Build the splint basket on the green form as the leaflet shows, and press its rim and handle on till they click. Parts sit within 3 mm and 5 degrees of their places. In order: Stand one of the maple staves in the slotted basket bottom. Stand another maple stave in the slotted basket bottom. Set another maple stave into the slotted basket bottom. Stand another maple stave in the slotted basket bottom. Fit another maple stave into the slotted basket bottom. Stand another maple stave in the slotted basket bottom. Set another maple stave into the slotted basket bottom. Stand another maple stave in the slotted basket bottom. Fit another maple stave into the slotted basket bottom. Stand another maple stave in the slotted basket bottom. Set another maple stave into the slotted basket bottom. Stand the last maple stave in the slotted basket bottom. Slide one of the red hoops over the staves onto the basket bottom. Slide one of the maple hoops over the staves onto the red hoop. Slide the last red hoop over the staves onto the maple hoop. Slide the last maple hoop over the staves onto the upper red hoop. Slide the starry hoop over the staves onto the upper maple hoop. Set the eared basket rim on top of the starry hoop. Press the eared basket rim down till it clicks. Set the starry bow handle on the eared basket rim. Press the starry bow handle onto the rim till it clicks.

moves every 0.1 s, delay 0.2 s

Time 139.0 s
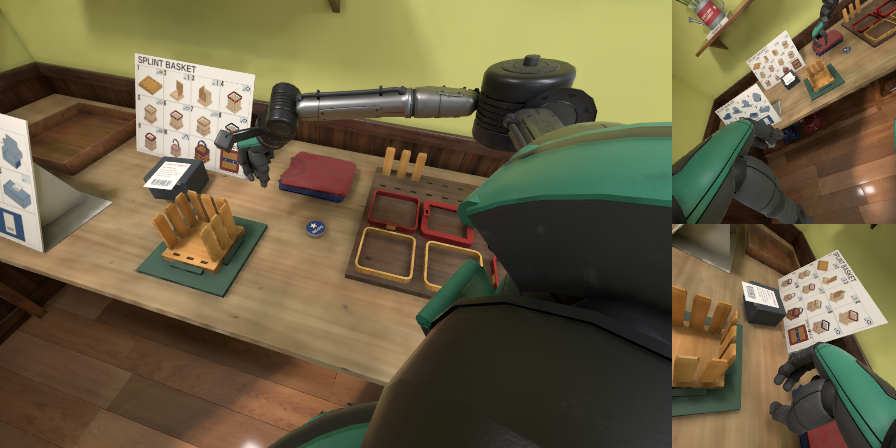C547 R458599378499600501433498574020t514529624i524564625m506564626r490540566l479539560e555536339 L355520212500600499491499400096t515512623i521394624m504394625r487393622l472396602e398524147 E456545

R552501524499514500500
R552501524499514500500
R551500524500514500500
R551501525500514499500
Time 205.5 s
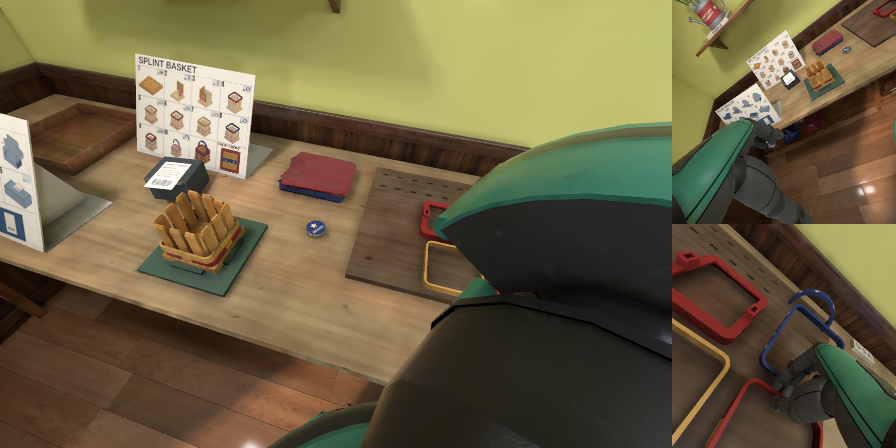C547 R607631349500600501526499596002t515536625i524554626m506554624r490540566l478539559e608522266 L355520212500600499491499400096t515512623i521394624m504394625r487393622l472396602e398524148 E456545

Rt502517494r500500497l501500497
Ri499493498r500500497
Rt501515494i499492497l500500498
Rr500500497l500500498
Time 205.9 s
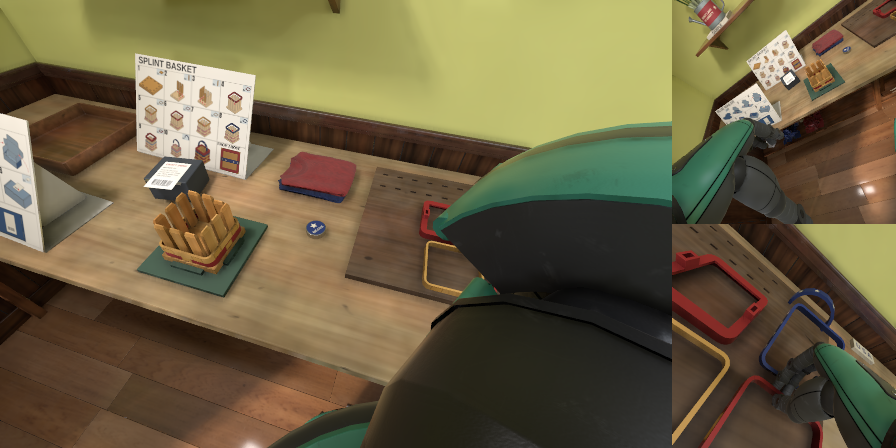C547 R607631349500600501526499596000t515539625i523555625m506554624r491540563l479539557e608522266 L355520212500600499491499400096t515512623i521394624m504394625r487393622l472396602e398524148 E456545

hold
R500498500r499500497l500501498
R500489500
R498473501r500501498l500501498
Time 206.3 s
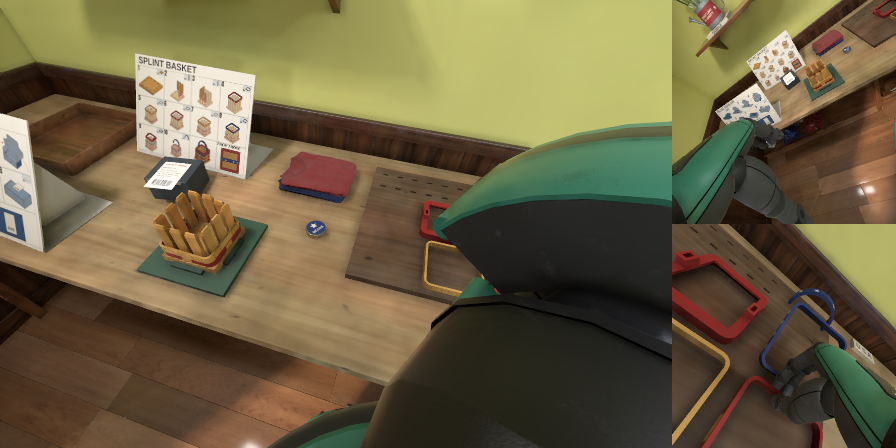C547 R607631349500600501526499596000t516539625i524554625m506553624r491540560l479539554e608522266 L355520212500600499491499400096t515512623i521394624m504394625r487393622l472396602e398524148 E456545

R493458502
R479457504
R461470508i498494498r500501499l500501499
R450483511
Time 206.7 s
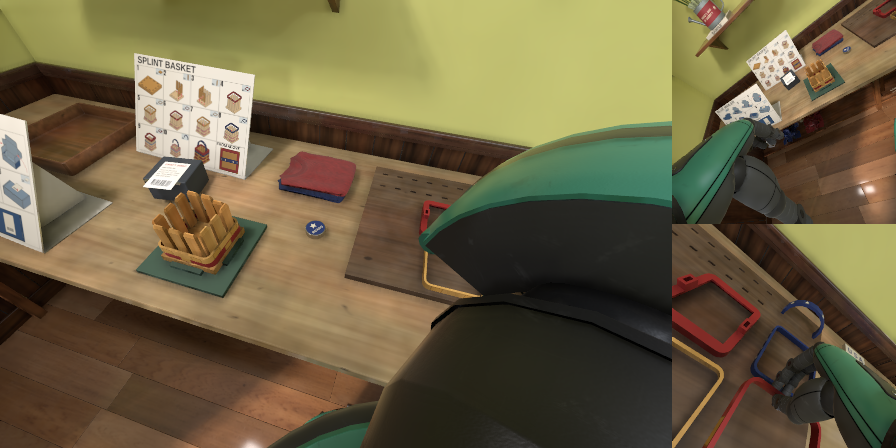C547 R605619349500600500526500596000t515539625i524554625m507554624r490541558l478541552e605512266 L355520212500600499491499400096t515512623i521394624m504394625r487393622l472396602e397524147 E456545

R445491512
R444493512t501515495i499493497r499501499
R444493512
R444493512
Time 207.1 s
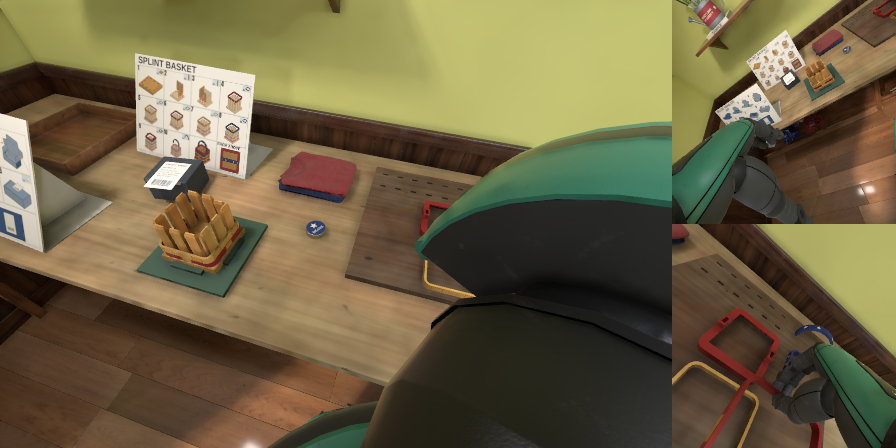C547 R584612353500600500526500596000t515539624i523555625m507554624r490542557l478542552e604507269 L355520212500600499491499400096t515512623i521394624m504394625r487393622l472396602e398524147 E456545

R443493512
R443493512
R444493511
R443493511
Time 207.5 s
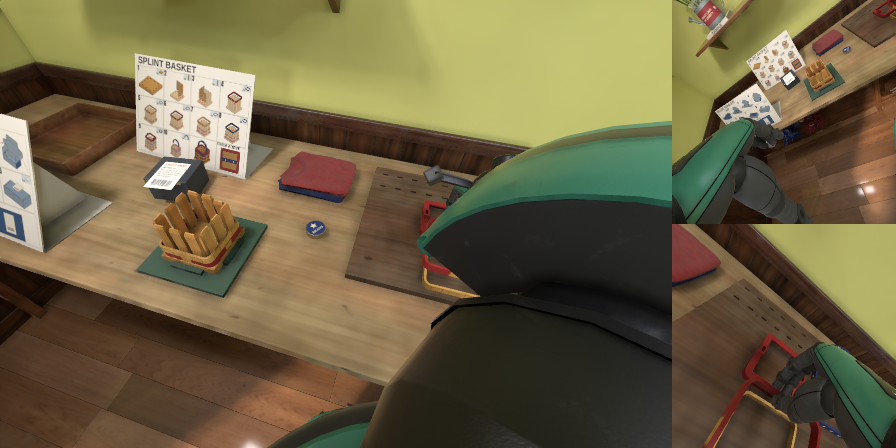C547 R561609358500600500526500596000t515539625i524554625m507554624r490543556l478542551e605513280 L355520212500600499491499400096t515512623i521394624m504394625r487393622l472396602e398524147 E456545

R443493510
R443494509
R443494508
R443493507
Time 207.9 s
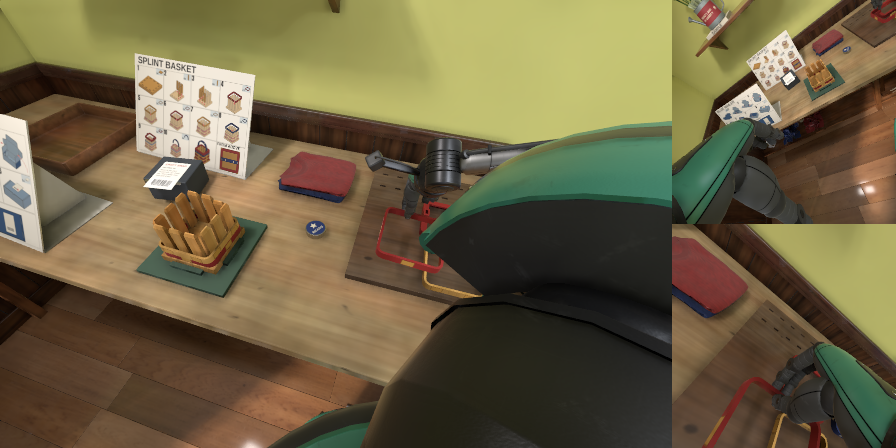C547 R537606362500600500526500596000t515539625i524554625m507554624r490543556l478542551e601521298 L355520212500600499491499400096t515512623i521394624m504394625r487393622l472396602e398524147 E456545

R443493506
R443493506
R443493505500501500500
R443493504
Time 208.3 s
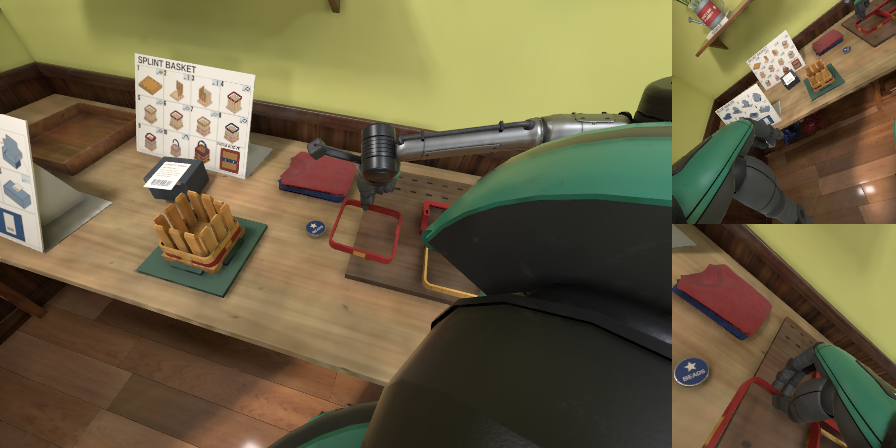C547 R513603365500600499526501596000t515539625i524554625m507554624r490543556l478542551e589531318 L355520212500600499491499400096t515512623i521394624m504394625r487393622l472396602e398524147 E456545

R442493504e449515531
R442493504
R443492504500500501500
R443494504
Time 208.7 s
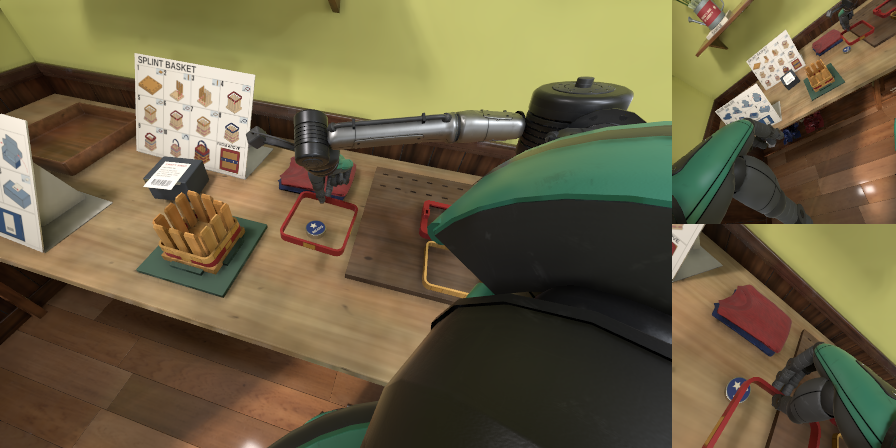C547 R489600367500600499527501596000t515539625i524554625m507554624r490543556l478542551e570540333 L355520212500600499491499400096t515512623i521394624m504394625r487393622l472396602e398523147 E456545

R443493505
R443495505
R443496505
R442498506
